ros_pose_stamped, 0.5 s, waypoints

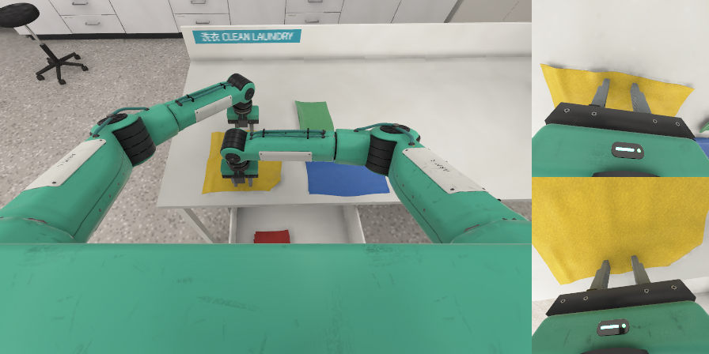R 485 80 816, 0 -1 -100, 1 -100 1, 40. L 712 83 815, 0 1 -100, 1 -100 -1, 40. Base. Head 0 60. Camera 123 1 1493, 49 0 -87, 0 -100 0
right_pose: {position: {x: 0.4851, y: 0.0795, z: 0.8158}, orientation: {x: 1.000, y: 0.006, z: 0.000, w: 0.003}}
right_gripper: {position: 0.0399}
left_pose: {position: {x: 0.7116, y: 0.0827, z: 0.8150}, orientation: {x: -1.000, y: -0.007, z: 0.002, w: 0.004}}
left_gripper: {position: 0.0396}
base: {forward: 0.0000, left: 0.0000, turn_left: 0.000}
head: {pan: 0.001, tilt: 1.049}

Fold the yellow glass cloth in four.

right_pose: {position: {x: 0.4849, y: 0.0789, z: 0.8105}, orientation: {x: 1.000, y: 0.006, z: 0.000, w: 0.003}}
left_pose: {position: {x: 0.7109, y: 0.0824, z: 0.8104}, orientation: {x: -1.000, y: -0.006, z: 0.002, w: 0.004}}
head: {pan: 0.001, tilt: 1.046}
